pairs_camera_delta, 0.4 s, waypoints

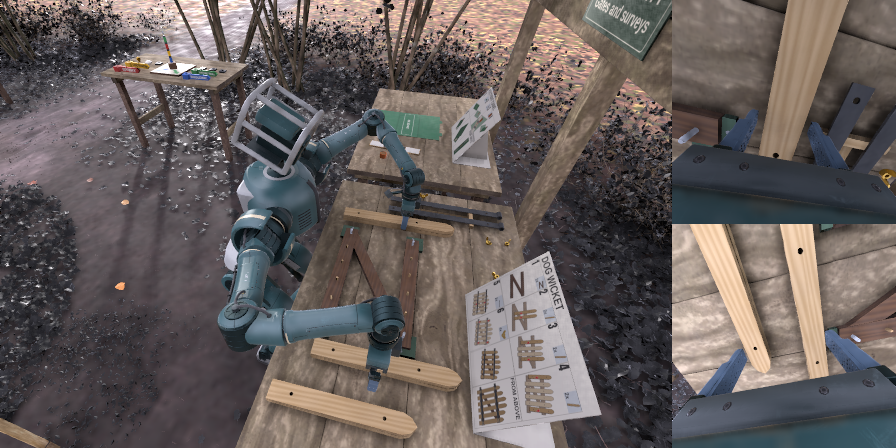R 97 333 787, -2 73 68, 24 -66 71, 110. L 279 -16 1329, -3 73 68, 22 -66 72, 70. Base. Camera 922, 2 -73 -68

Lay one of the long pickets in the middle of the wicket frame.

R: position x=+0 y=+0 z=+0 | L: position x=+0 y=+4 z=+3 rotation rx=+0.0 ry=+0.1 rz=+0.0 | base forward=+0 left=+0 turn_left=+0.0
